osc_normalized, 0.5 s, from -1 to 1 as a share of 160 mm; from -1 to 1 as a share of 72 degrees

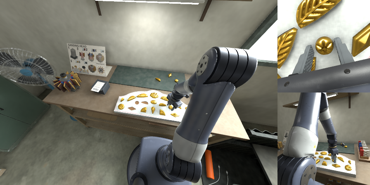R 430 -15 40, 0 0 -100, -80 -60 0, 44. Base. Camera 15 168 707, 60 12 -79, 19 -98 0

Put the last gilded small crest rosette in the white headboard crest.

[0.005, -0.002, 0.151, -0.003, -0.004, 0.004, 0.19, 0.000, 0.000, 0.000]
